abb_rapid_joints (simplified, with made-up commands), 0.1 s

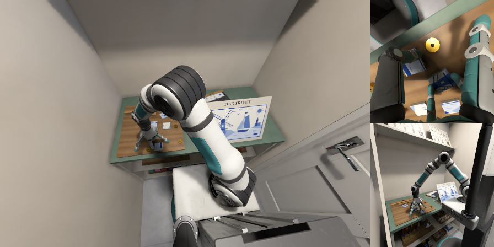R joints -44 35 108 6 42 30, 399 348 27, -12 -2 -99, 98 17 -12, 85, tips 0 -48 146, 107 -35 135, 34 40 146, -33 40 146, -102 -33 138. Torso joints 644. Base. Head -8 56. Camera 12 179 778, 55 -8 -83, -13 -99 0
MoveAbsJ [-43.6,34.8,108.3,5.9,42.4,29.5], v10, fine, tool0;
g_MoveTo 85.5;
Set_thumb [0.0,-48.2,145.8];
Set_index [106.7,-34.6,134.7];
Set_middle [33.6,39.9,145.9];
Set_ring [-33.4,39.7,145.8];
Set_little [-102.0,-33.1,138.4];
Set_torso [643.6];
Set_base [0.0,0.0,0.0];
Set_head [-7.7,56.0];

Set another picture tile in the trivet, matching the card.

MoveAbsJ [-43.5,34.5,108.3,6.1,43.1,29.2], v20, fine, tool0;
g_MoveTo 91.0;
Set_thumb [0.0,-53.9,146.5];
Set_index [110.2,-35.5,131.6];
Set_middle [31.1,43.9,147.0];
Set_ring [-30.6,44.6,146.9];
Set_little [-108.8,-35.2,132.4];
Set_base [0.0,-0.1,0.0];
Set_head [-7.8,56.0];
